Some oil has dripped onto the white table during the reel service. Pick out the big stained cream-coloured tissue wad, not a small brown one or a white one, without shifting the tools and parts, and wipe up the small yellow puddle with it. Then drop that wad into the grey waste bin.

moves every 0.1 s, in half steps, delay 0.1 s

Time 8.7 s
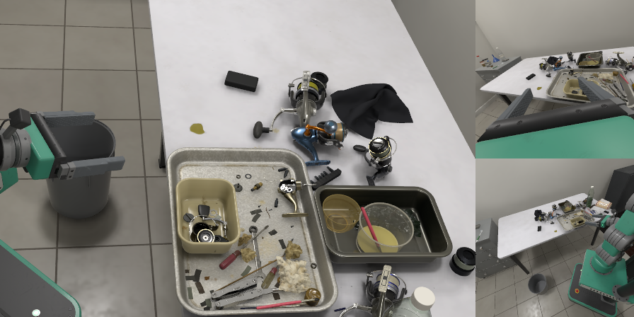C546 R472717461581530551553501415110e387637466

hold
R516500494498502501500
R541504487497506505500
R569510477495510509500
R591516469493514511500
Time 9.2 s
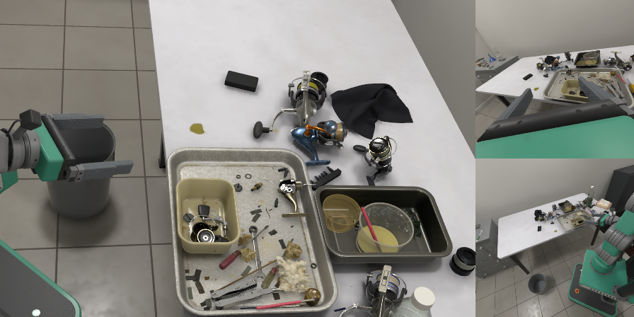C546 R477718459581532549551501414110e387637466

R604524463495518512500
R608528461493520514460
R603534462493518514460
R602538463492518512460
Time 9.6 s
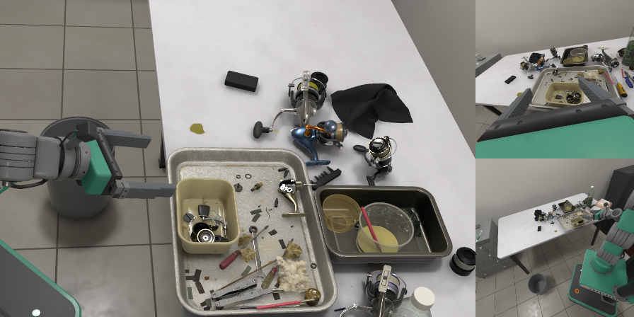C546 R499723452582542538542501409110e392637463

R603544462493518514500
R602546463493518514500
R599550463495518512460
R596554462495518512462
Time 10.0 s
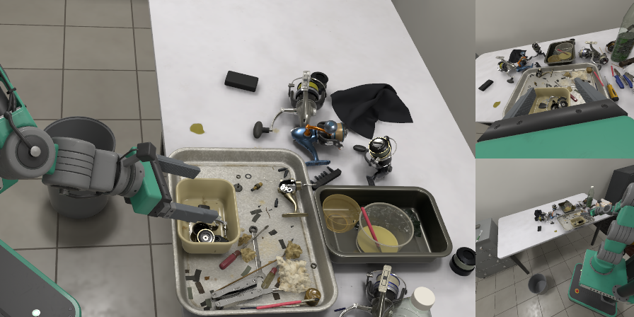C546 R520732445582551528532501405090e403640458

R593558462495518512500
R592560463495518512500
R590564465496516511500
R589566466497516513500
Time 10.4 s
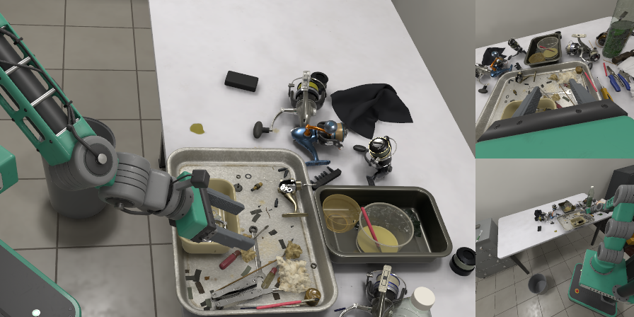C546 R539744437579559517521500402070e418647453

R578562469496514511500
R563552476496510508500
R537532485498506504500
R516512492
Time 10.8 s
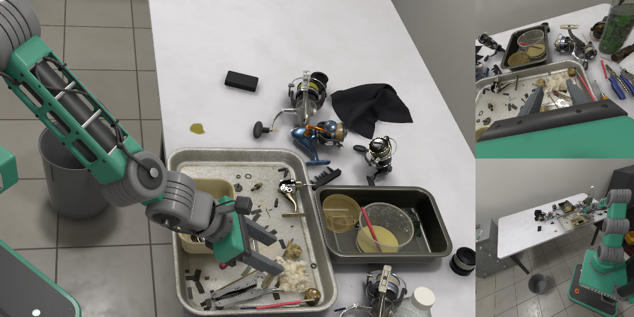C546 R554756432576564511514500401056e432657450

hold
hold
R502502499500502500497
R510506500
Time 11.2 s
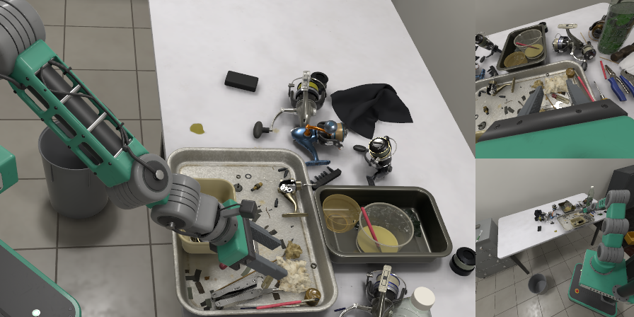C546 R555757432576565510512500401056e434658450

R520512502
R533522502499500498497
R540528501499500498497
R537530501500500500497
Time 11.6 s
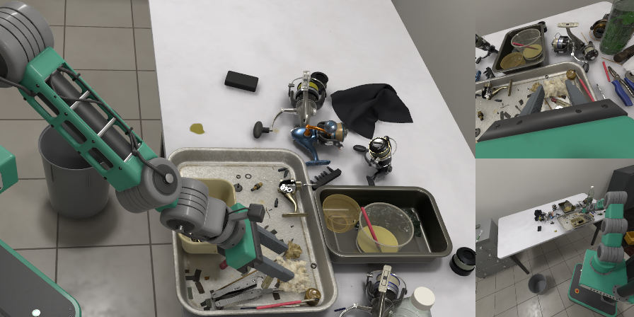C546 R560760432576564509512500401050e437661450

R527526501500500500497
R516524500500500500497
R511526501500500500497
R507524499500500500497
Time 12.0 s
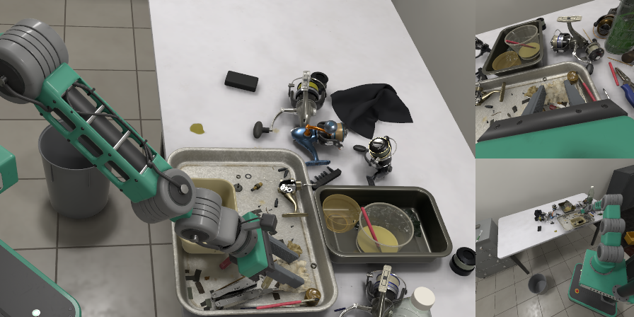C546 R566766432576565509512500401044e443668449

R506518501499500498497
R502510499500500497497
R500504500502500499497
R499500498500500500497
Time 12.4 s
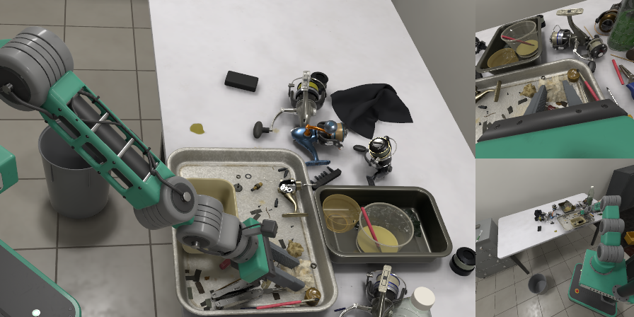C546 R567769432576564509512500401038e444671448

R500500500500500500497
R501500502500500500497
R500500500500500500497
R500500500500500500497
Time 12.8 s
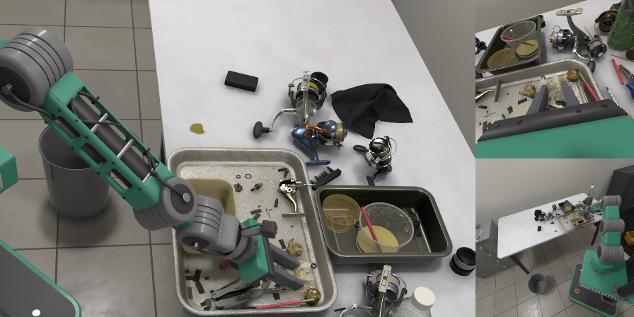C546 R567769432576564509512500401032e444671448

R500500500500500500497
R500500500500500500497
R500500500500500500497
R500500500500500500497
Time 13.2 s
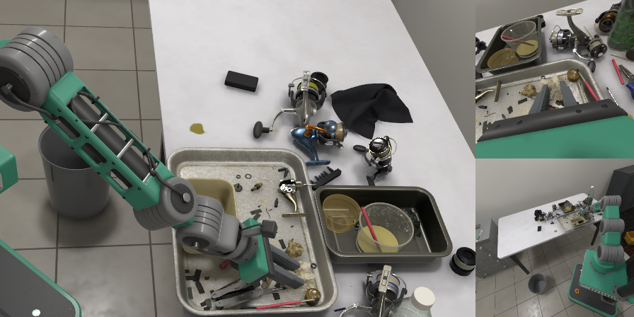C546 R567769432576564509512500401026e444671448

R500500500500500500497
R500500500500500500497
R500500500500500500497
R500500500500500500497
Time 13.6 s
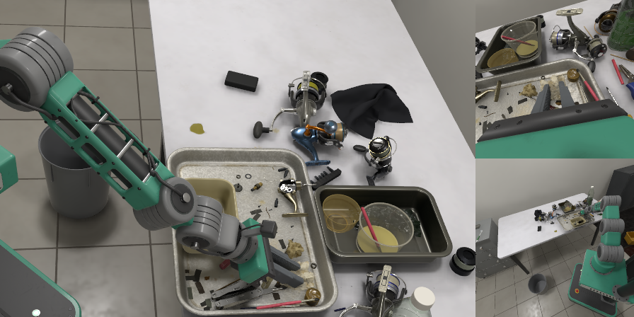C546 R567769432576564510512500401020e444671448

R500500500500500500497
R500500500500500500497
R500500500500500500497
R500500500500500500497
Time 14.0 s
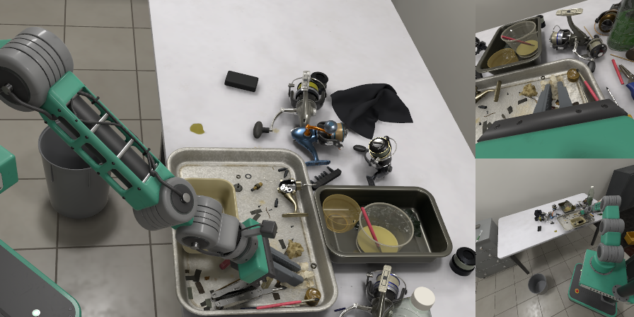C546 R567769432576564510512500401014e444671448

R500500500500500500497
R500500500500500500497
R500500500500500500497
hold
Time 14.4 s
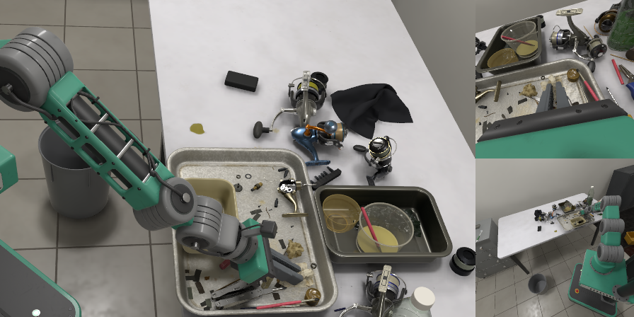C546 R567769432576564510512500401007e444671448

R500500500500500500497
hold
hold
hold
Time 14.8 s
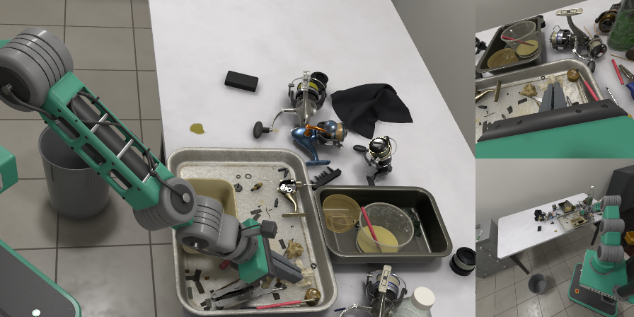C546 R567769432576564510512500401003e444671448

R500498500
R500488500
R498474501
R500452503
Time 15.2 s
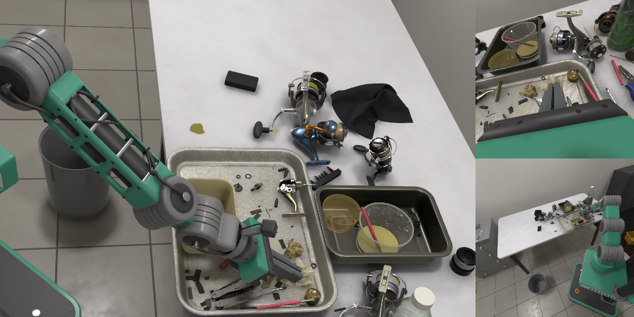C546 R567768432576564510512500401003e444670448

R498438507
R493430516
R486434524
R488452526
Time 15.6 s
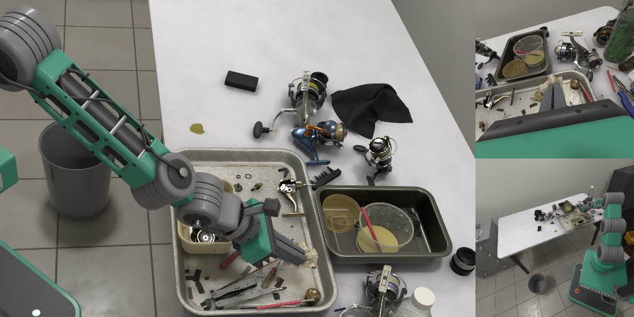C546 R565755434577564509512500401003e440664451

R491470520
R496488511
R498496504
hold
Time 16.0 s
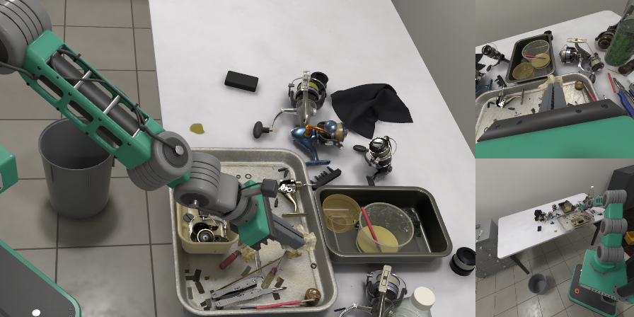C546 R564749438576564509512500401003e436659454

hold
R491498515500498503500
R484498534498494504500
R470496564498488504500
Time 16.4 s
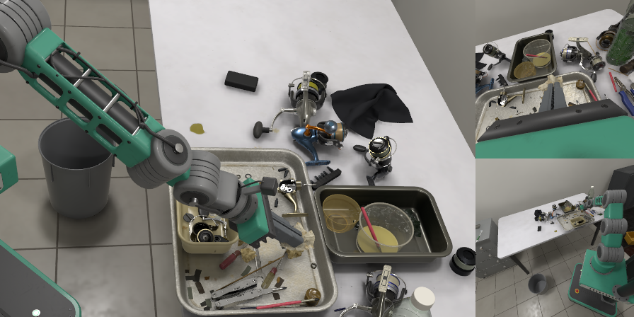C546 R563749440576565510513500401003e436658454

R458496587498484504500
R450494603497480505500
R448496607498480507500
R448500607498480507500
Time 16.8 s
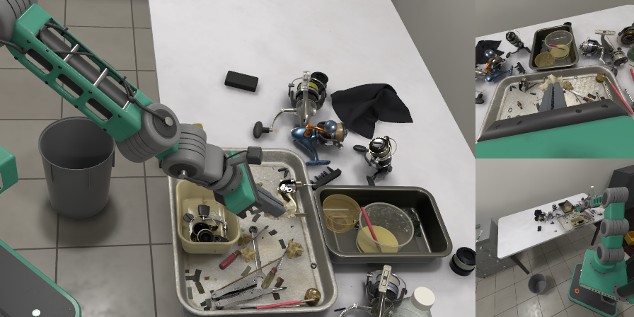C546 R554748458572567517525498403003e430652460

R447500609498480507500
R447502609496478508500
R447506609496478508500
R447510606496480508500
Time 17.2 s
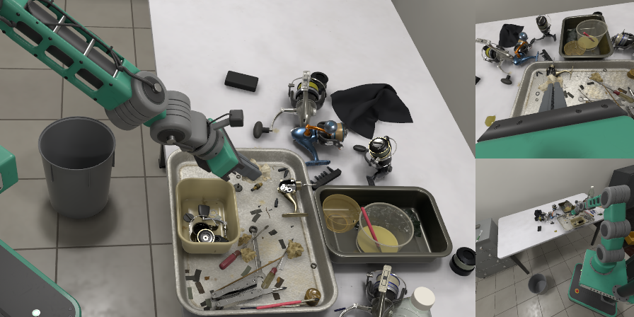C546 R543748480566571525538498408002e424647467

R446510607498478507500
R447512606498478507500
R449516604498478507500
R447524606496478508500
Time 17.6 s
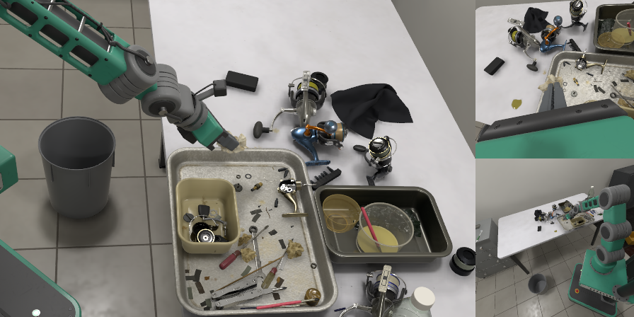C546 R531751502558575533552498414002e419644473

R449528602496476508500
R455538587498478507500
R462544573499482506500
R469552559499484506500
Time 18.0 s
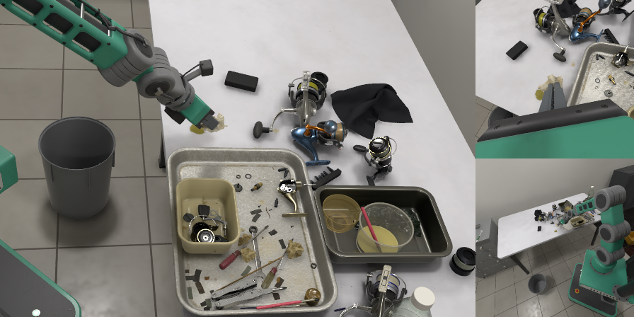C546 R521758521549578539564499423002e419644479

R474552550499486506500
R483546532500490503500
R491534518
R497526505500498500500
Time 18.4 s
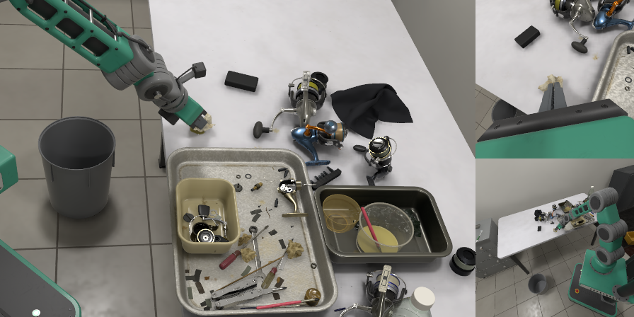C546 R517767530543580542570500429002e424648482

R500522500
R500512500
hold
hold
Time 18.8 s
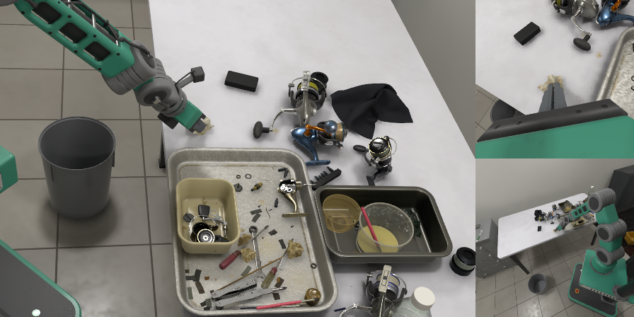C546 R516770531543579543571500429002e426649483

hold
R502504499
R505500496
R506500495
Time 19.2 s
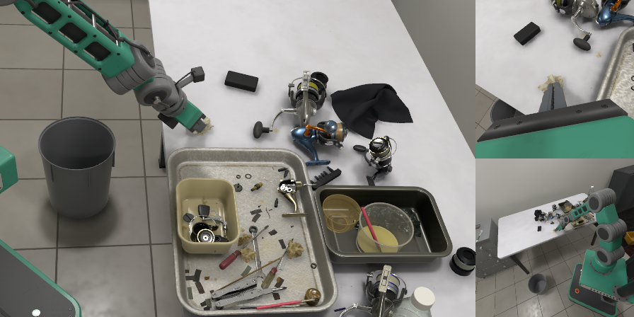C546 R517770531543580543571500429002e426649483

R508500494
R504500492
R502500490
R496500493
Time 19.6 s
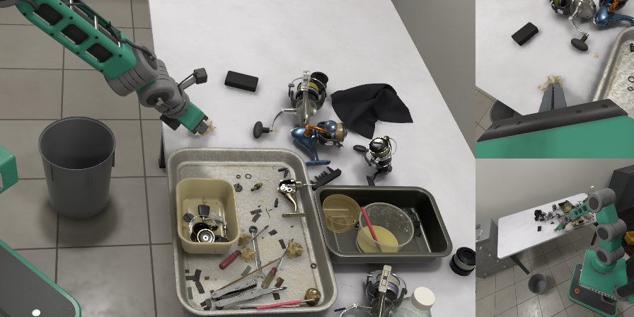C546 R518770529543580543571500429002e427650482

R493500495
R490500498
R490500500
R490500503
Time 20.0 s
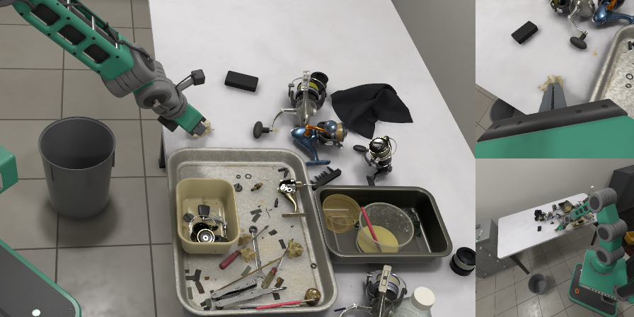C546 R516770528543580543571500429002e426649482

R489500506
R491500508
R492500509
R496500511
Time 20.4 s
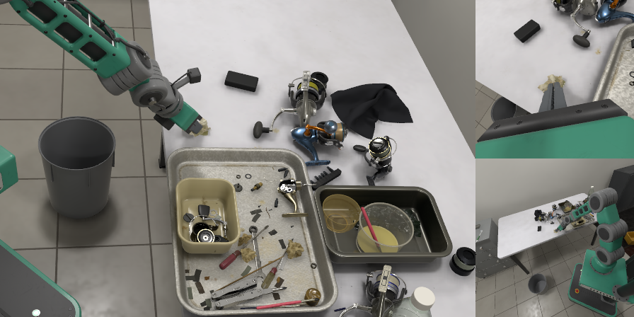C546 R514770529543580543571500429002e425648482

R499500511
R502500512
R502500512
R505500509
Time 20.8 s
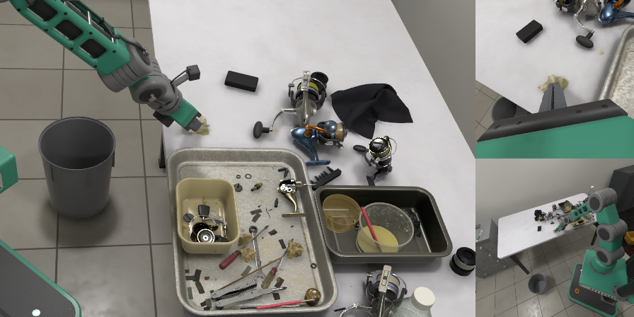C546 R514770532543580542571500429002e425648483

R506500508
R511500507
R509500505
R511500501
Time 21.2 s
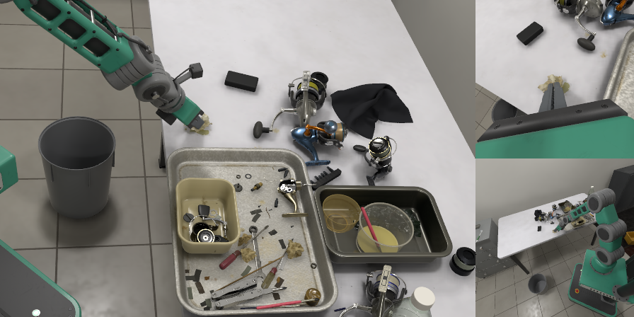C546 R516770533543580543571500429002e425649484

R512500498
R512500495
R512500493
R511500491
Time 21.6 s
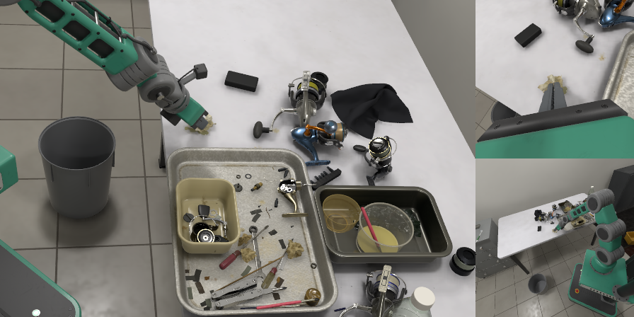C546 R518770533543580543571500429002e427650484

R510500490
R505500488
R501500486
R499500486
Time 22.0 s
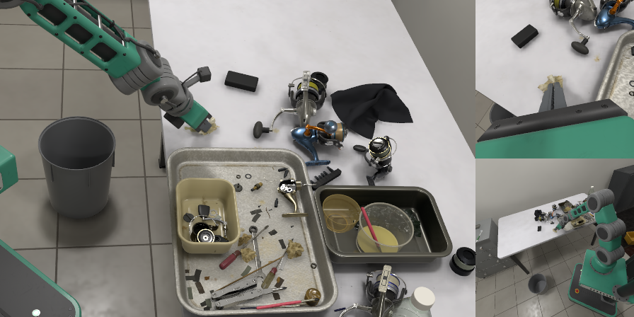C546 R520770531543580543571500429002e428650483

R497500487
R493500488
R490500490
R489500493
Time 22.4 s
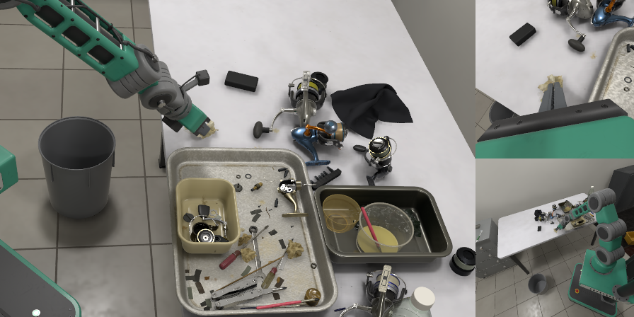C546 R518770528543580543571500429002e427650482

R488500495
R486500499
R484500503
R485500507
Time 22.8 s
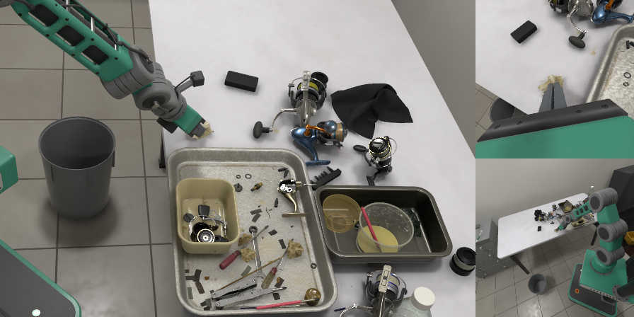C546 R516770527543580543571500429002e426649481

R486500509
R489500512
R491500515
R493500516
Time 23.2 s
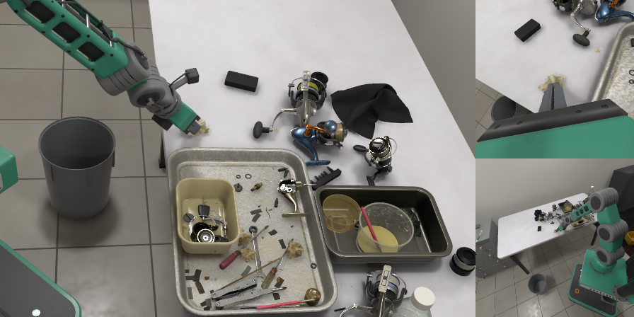C546 R513770529543580543571500429002e424648482

R496500517
R501500517
R506500516
R509500514
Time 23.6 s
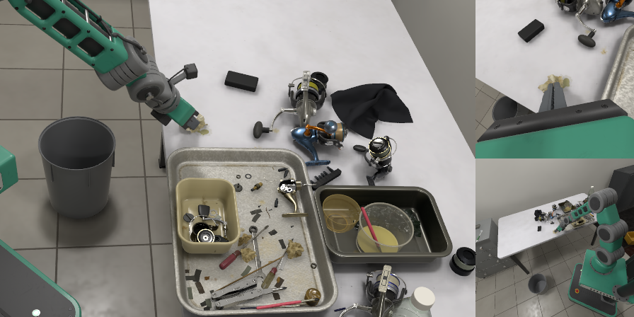C546 R513770533543580542571500429002e424648483

R512500511
R508500506
hold
hold
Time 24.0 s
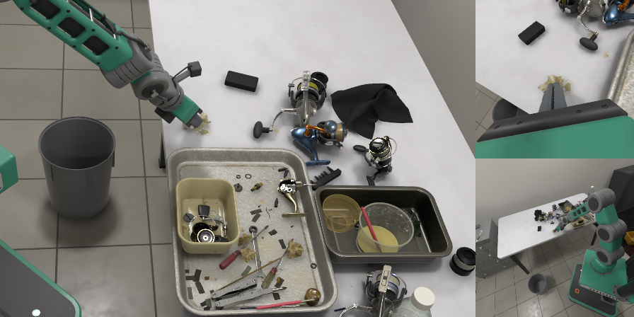C546 R514770534543580543571500429002e425649484

hold
R507500502
R514500501
R518500500
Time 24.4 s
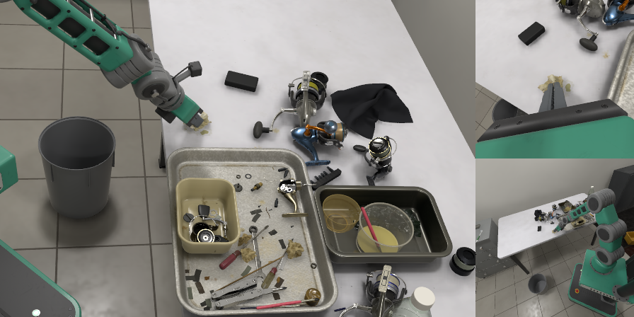C546 R515770535543580543571500429002e425649484

R517500496
R516500492
R517500489
R511500485
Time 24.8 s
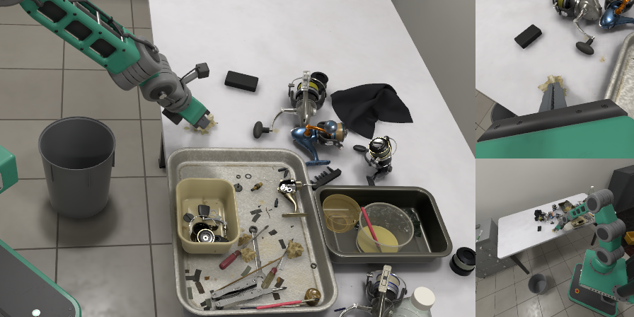C546 R519770534543580543571500429002e427650484

R509500482
R506500482
R502500483
R496500483
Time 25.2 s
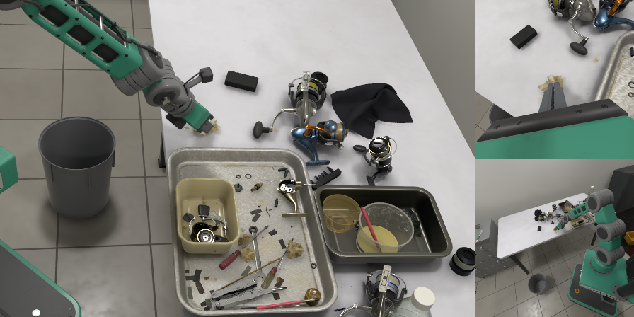C546 R521770530543580543571500429002e428651483

R493500485
R490500488
R487500490
R484500493
